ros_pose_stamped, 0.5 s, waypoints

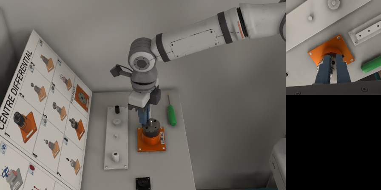R 601 -50 78, 0 0 -100, -40 -92 0, 10. Base. Camera 595 675 794, 1 -76 -65, -100 0 -2
pose: {position: {x: 0.6012, y: -0.0504, z: 0.0778}, orientation: {x: -0.979, y: 0.205, z: 0.000, w: 0.001}}
gripper: {position: 0.0098}
base: {forward: 0.0000, left: 0.0000, turn_left: 0.000}

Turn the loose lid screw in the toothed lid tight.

pose: {position: {x: 0.6002, y: -0.0518, z: 0.0780}, orientation: {x: -0.948, y: 0.317, z: -0.001, w: 0.002}}
gripper: {position: 0.0000}
base: {forward: 0.0001, left: 0.0000, turn_left: 0.000}
